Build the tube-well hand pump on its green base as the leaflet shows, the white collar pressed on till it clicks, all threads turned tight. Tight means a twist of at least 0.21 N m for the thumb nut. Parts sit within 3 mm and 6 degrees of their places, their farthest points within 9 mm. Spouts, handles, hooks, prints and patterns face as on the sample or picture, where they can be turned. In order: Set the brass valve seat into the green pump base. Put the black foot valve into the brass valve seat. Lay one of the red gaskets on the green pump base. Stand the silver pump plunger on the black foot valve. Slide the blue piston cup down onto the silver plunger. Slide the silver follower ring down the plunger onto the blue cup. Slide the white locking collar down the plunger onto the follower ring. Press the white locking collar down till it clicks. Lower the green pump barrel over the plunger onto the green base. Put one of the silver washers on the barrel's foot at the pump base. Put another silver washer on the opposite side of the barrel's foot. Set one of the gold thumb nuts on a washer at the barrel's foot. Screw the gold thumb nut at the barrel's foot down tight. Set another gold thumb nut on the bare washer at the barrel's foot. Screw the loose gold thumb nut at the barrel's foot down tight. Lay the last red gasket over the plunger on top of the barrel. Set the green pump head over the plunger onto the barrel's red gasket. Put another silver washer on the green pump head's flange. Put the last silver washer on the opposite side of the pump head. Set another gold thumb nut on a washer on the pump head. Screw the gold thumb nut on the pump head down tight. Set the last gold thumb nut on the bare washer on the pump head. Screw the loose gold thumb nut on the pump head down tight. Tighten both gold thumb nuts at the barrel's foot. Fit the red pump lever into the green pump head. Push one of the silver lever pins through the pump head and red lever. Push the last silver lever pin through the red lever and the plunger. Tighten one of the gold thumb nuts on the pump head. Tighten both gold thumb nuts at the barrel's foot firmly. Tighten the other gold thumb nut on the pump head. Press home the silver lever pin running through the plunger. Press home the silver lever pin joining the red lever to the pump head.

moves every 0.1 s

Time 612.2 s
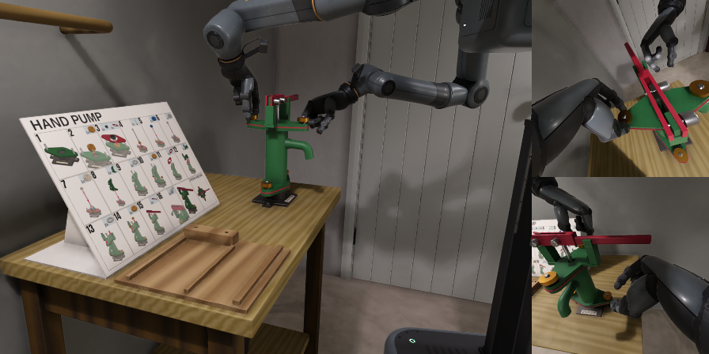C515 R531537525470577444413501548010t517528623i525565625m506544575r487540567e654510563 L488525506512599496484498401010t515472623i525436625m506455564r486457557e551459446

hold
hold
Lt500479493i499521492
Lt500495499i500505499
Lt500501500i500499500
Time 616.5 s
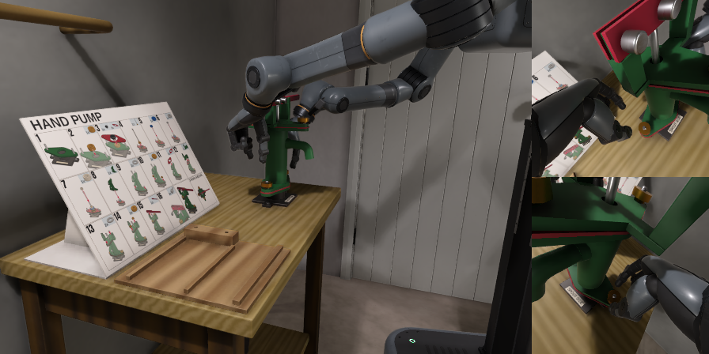C515 R510561518506598480400506503019t517522624i526571625m506544575r487540567e613506568 L493550482519597514574495433021t517479624i526428625m506456574r487460566e566477401

L521533505500489498500
L512520503500494499500
hold
L500500500
hold
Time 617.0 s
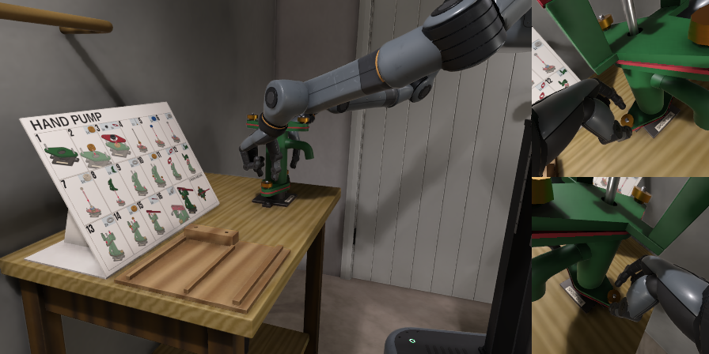C515 R510561518505598479400506503019t517522624i526571625m506544575r487540567e613506568 L499559483519597516581494441021t517479624i526428625m506456574r487460566e570483401

hold
hold
R500504500 L500504500
R500508500 L500508500500499500500
R500510499 L500509499
R501509499 L500508499
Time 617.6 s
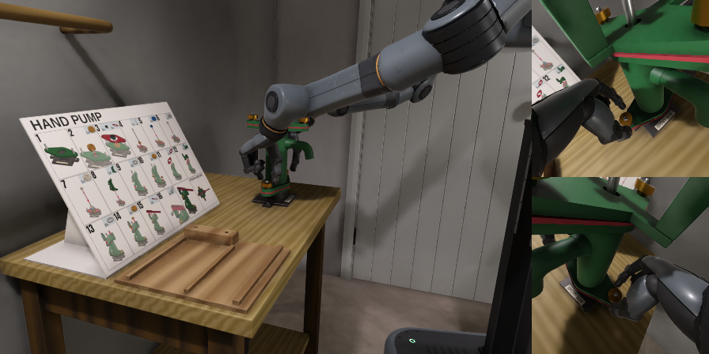C515 R510564518505598479400506503019t517522624i526571625m506544575r487540567e613506568 L499562483519597516581494442021t517479624i526428625m506456574r487460566e571484402

R501506500 L500508500
L500508500
L500505500
hold
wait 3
Rt500506500i499495500 Lt500494500i499506500
